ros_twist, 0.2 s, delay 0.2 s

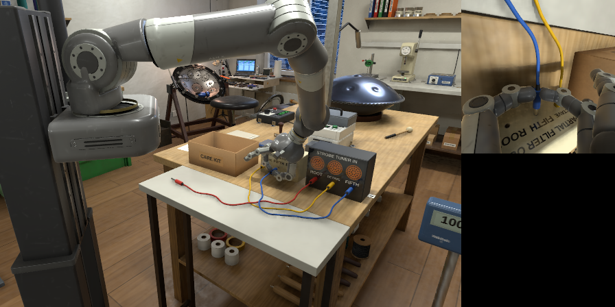R 547 269 38, -31 41 -86, -54 66 51, 5, tips 0 -16 157, 30 95 176, 0 12 159, -30 96 176. Base. Camera 172 -726 522, 20 91 -36, 98 -22 0

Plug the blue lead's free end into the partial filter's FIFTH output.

twist: {linear: {x: 0.030, y: 0.023, z: 0.001}, angular: {x: 0.22, y: -0.27, z: 0.12}}
gripper: {position: 0.000}
thumb: {thumb_x: 0.000, thumb_y: 0.000, thumb_z: 0.000}
index: {index_x: 0.000, index_y: 0.000, index_z: 0.000}
middle: {middle_x: 0.000, middle_y: 0.000, middle_z: 0.000}
ring: {ring_x: 0.000, ring_y: 0.000, ring_z: 0.000}
cmd_vel: {linear: {x: -0.001, y: 0.000}, angular: {z: 0.00}}
